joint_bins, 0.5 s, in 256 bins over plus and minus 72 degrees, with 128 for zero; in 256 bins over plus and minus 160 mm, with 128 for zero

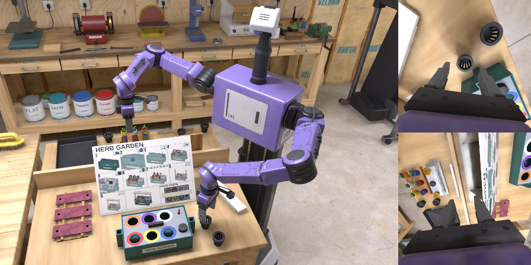R joints 155 80 32 115 -41 -113 103, 424 -385 311, 0 1 -100, 59 81 0, 44. L joints 95 24 60 106 -73 -73 21, 419 53 93, 0 0 -100, 99 15 0, 67. Torso joints 834. Base. Camera 1180 574 1152, -64 -49 -59, -63 77 4

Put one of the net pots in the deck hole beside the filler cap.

128 128 128 128 128 128 128 120 121 125 124 120 122 135 124 183 128 128 128 128
